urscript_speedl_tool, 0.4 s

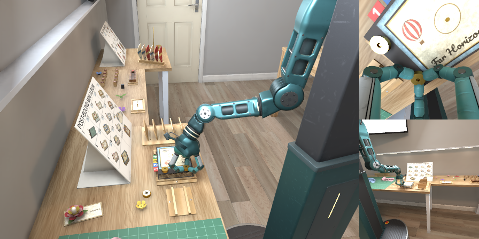R 35 683 763, 1 100 0, 91 0 43, 18, tips 0 -19 135, 14 8 134, -14 8 134. Base. Camera 709, 1 52 86, 100 -1 0

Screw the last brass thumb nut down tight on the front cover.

speedl(in_tool([0.001, 0.000, 0.000, 0.00, 0.00, 0.47]), a=5)
rq_move(250)
set_thumb([0.000, 0.001, -0.002])
set_index([0.000, 0.000, 0.000])
set_middle([0.000, 0.000, 0.000])
set_base([0.000, 0.000, 0.000])
